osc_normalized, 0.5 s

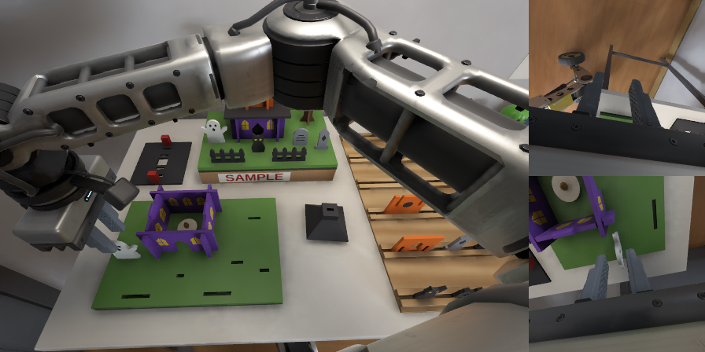R 342 152 95, 0 0 -100, -97 26 0, 24. L 331 401 167, 0 0 -100, 97 -26 0, 34. Base. Head -17 50. Camera 113 -22 437, 61 -19 -77, -29 -96 0

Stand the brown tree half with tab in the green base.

[0.088, -0.615, 0.311, 0.000, 0.000, 0.000, 0.56, 0.000, 0.000, 0.000, 0.000, 0.000, 0.000, 0.38, 0.000, 0.000, 0.000, 0.000, 0.000]
